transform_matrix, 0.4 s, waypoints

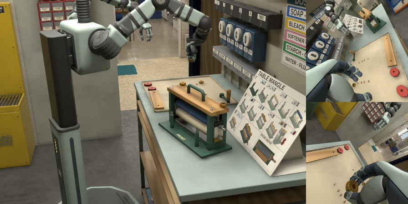R 523 -209 1111, 1 0 -100, 11 99 0, 19, tips 13 22 104, 20 54 105, 5 55 105, -8 36 47. L 490 218 1145, 0 -4 -100, -27 96 -3, 36, tips 13 -15 104, 20 -64 106, 5 -64 105, -8 -34 55. Base. Camera -516 -1668 1605, 45 81 -38, 87 -49 -3
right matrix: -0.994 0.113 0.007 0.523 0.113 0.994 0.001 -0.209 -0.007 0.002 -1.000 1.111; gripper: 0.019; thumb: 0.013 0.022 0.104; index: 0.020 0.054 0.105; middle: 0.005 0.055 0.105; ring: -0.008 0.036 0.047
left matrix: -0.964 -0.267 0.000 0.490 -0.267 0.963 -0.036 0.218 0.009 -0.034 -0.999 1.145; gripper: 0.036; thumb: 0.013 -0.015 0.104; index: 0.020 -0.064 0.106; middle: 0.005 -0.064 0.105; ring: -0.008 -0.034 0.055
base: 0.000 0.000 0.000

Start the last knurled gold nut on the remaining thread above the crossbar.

right matrix: -0.989 -0.145 0.002 0.490 -0.145 0.989 -0.003 -0.213 -0.001 -0.004 -1.000 1.141; gripper: 0.005; thumb: 0.014 0.029 0.103; index: 0.019 0.049 0.105; middle: 0.005 0.052 0.104; ring: -0.008 0.035 0.047
left matrix: -0.964 -0.267 0.001 0.490 -0.267 0.963 -0.036 0.218 0.009 -0.035 -0.999 1.145
